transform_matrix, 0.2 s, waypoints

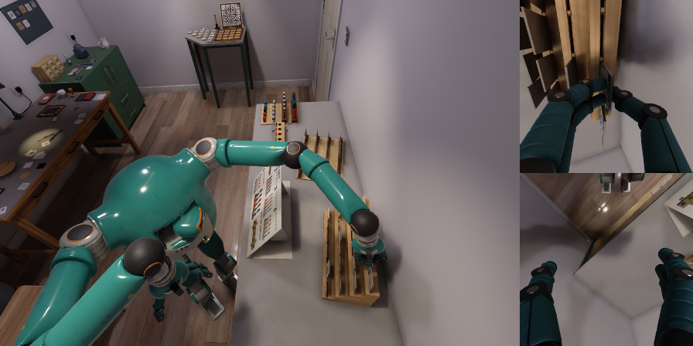R 352 -119 366, 0 0 -100, 0 100 0, 126, tips 0 -75 146, 12 74 147, -12 74 147. L 661 354 196, 25 14 -96, 81 51 29, 0, tips 0 9 146, 12 -6 146, -12 -6 146. Base. Camera 664 -84 1041, -49 43 -76, 73 68 -8
right matrix: -1.000 0.001 0.003 0.352 0.001 1.000 0.002 -0.119 -0.003 0.002 -1.000 0.366; gripper: 0.126; thumb: 0.000 -0.075 0.146; index: 0.012 0.074 0.147; middle: -0.012 0.074 0.147
left matrix: -0.531 0.809 0.251 0.661 0.847 0.511 0.145 0.354 -0.011 0.290 -0.957 0.196; gripper: 0.000; thumb: 0.000 0.009 0.146; index: 0.012 -0.006 0.146; middle: -0.012 -0.006 0.146
base: 0.000 0.000 0.000

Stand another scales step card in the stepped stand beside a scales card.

right matrix: -1.000 0.002 0.003 0.352 0.002 1.000 0.001 -0.119 -0.003 0.001 -1.000 0.366
left matrix: -0.531 0.809 0.253 0.661 0.847 0.510 0.148 0.355 -0.010 0.293 -0.956 0.194; thumb: 0.000 0.011 0.146; index: 0.012 -0.008 0.146; middle: -0.012 -0.008 0.146
